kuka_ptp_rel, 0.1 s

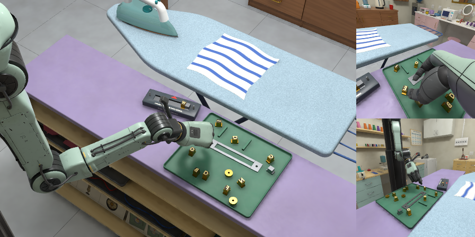R joints 5 -2 102 6 -56 34, 611 14 76, 23 41 -88, 86 -51 -1, 14, tips 20 33 148, 21 80 150, 8 52 89, -13 48 79. Torso joints 762. Camera 43 -875 1408, 31 57 -76, 87 -49 -1

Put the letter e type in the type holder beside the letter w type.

PTP_REL {A1 0.15, A2 -0.10, A3 -1.33, A4 0.24, A5 1.41, A6 -0.38}
GRIP(14.2)
